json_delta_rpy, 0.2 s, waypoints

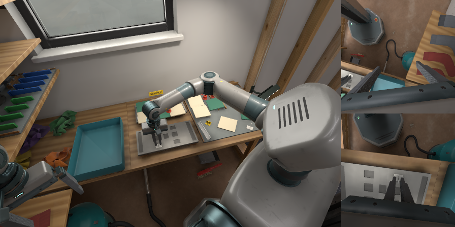R 563 35 63, 1 0 -100, 48 88 0, 15. L 435 480 315, 0 0 -100, 0 100 0, 128. Base. Camera 88 289 817, 56 -43 -70, -65 -75 -6

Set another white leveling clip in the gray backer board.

{"right": {"position": {"x": 0.3, "y": -0.8, "z": 4.1}}, "left": {"position": {"x": -0.2, "y": 0.2, "z": 0.1}}}
